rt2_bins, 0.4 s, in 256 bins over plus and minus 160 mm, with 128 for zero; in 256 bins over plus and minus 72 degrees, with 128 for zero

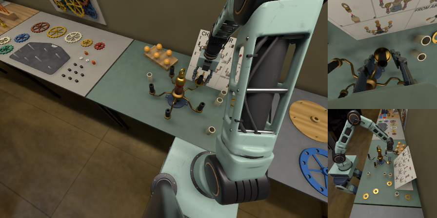R 499 159 104, -1 0 -100, 7 -100 0, 60. Base. Camera -24 161 683, 40 18 -90, 42 -91 0

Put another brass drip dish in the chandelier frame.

0 128 128 128 128 128 128 110 128 128 128
